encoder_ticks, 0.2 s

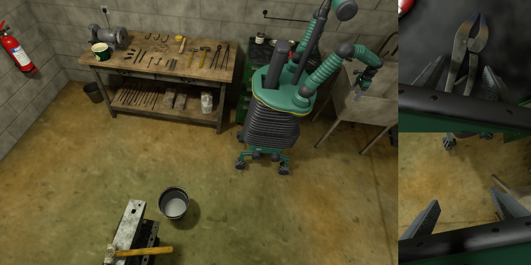R joints -16 14 1 104 0 62 17, 446 -80 360, 0 0 -100, 0 100 0, 92. L joints 59 13 -1 125 0 43 -108, 229 492 275, -1 0 -100, 74 67 -1, 68. Torso joints 653. Base. Camera -518 -1456 1467, -8 61 -79, 99 14 1
1866,2212,2055,3231,2047,2748,2240,92,2718,2192,2033,3466,2050,2536,820,68,653,0,0,2048

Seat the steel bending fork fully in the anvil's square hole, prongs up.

1865,2213,2056,3230,2047,2749,2240,92,2701,2167,2026,3438,2008,2571,852,92,653,0,0,2048
